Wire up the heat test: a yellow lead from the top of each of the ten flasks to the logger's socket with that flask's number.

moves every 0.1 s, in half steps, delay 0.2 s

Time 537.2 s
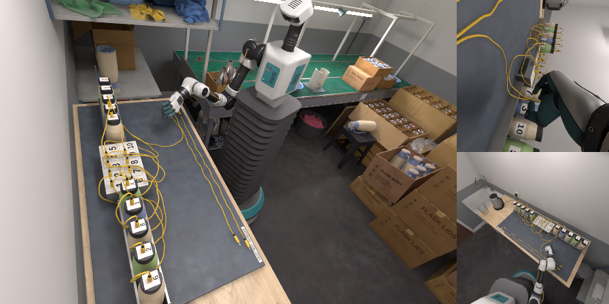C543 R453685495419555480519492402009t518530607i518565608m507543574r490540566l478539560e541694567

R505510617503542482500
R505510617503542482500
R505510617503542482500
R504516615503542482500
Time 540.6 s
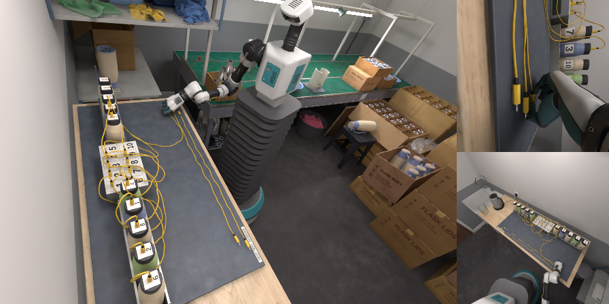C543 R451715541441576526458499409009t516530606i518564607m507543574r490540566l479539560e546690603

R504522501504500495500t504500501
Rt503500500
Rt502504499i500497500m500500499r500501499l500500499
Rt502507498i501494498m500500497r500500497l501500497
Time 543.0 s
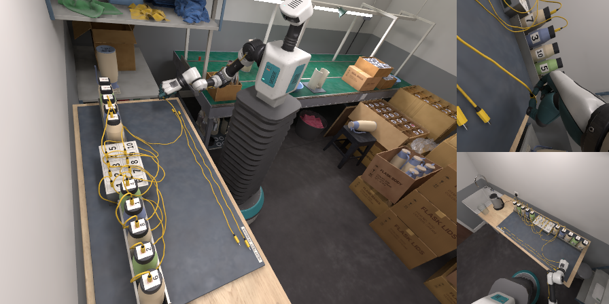C543 R445692540450586515436475427001t517536605i519559607m507545562r490543556l478542551e530682611

R440456490456534497500
R440456490456536497500
R439456492455536496500
R440458490455536496500i501494498
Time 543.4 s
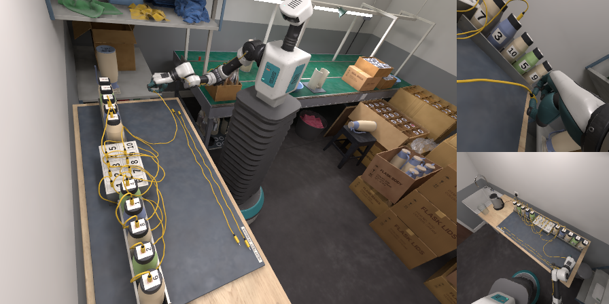C543 R432684538455589498420459457001t517537605i519559607m507545562r490543556l478542551e521678607

R440458490456536497500t501505498i501495498
R440458490456536497500
R440458490456536497500t501506497i501494497
R441458491455536496500t501505498i500495498
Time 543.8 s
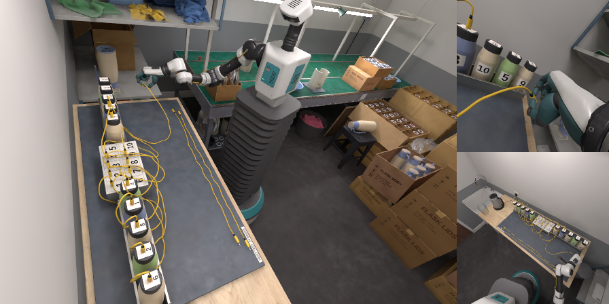C543 R421676536456588483412454489001t517537605i519559607m507545562r490543556l478542551e515678598

R441458491455536496500t501506497i500494497
R441458491456534497500t501505498i501495498
R440458488456534497500i501495497
R438460488456536497500
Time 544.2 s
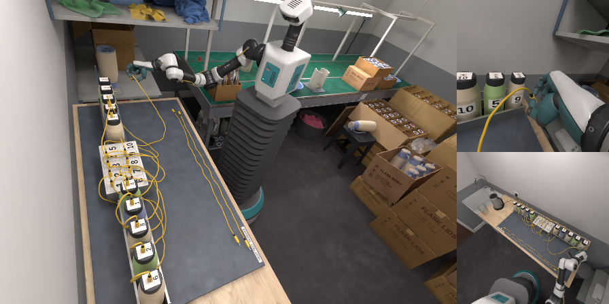C543 R406667534452580466413461530001t517536606i518559607m507545562r490543556l478542551e508676586

R439464486456536497500t501507497i501494497
R438466483456536497500t501508496i501493496
R441474480458534497500t501509495i501492495
R445486475463530497500t502511494i502490494
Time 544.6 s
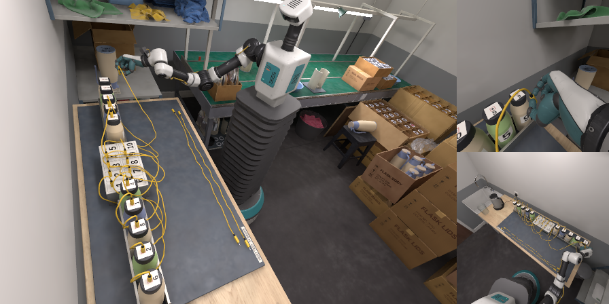C543 R392659531444569455424478561001t517536606i519559607m507545562r490543556l478542551e501670571

R453496472474520497500t502512494i502489494
R465502474485512499500t502512493i502489493
R481504482t502513493i502488493
R494502493t501511494i502490494
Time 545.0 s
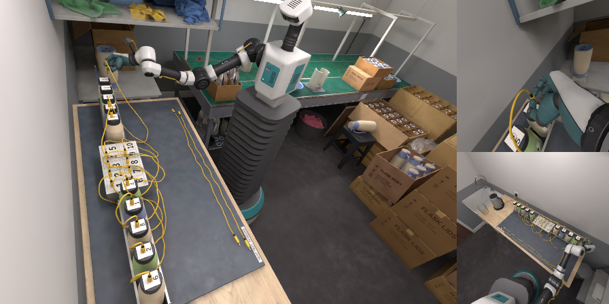C543 R379656525436559450438498578001t517536606i518559607m507545562r490543556l478542551e496659557

Rt501507496i501493496
Rt501505497i501495497
hold
hold
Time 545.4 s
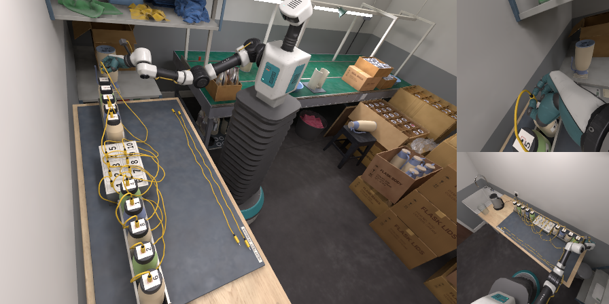C543 R376657523435558450440500580001t516536606i518559607m507545562r490543556l478542551e495656553

hold
hold
hold
R506494502
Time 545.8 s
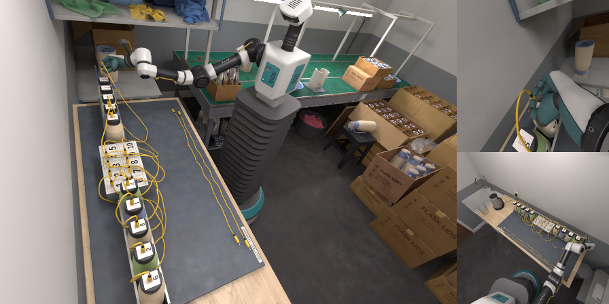C543 R376657523435558451439500580001t517536606i518559607m507545562r490543556l478542551e495656553

hold
hold
hold
R501506496
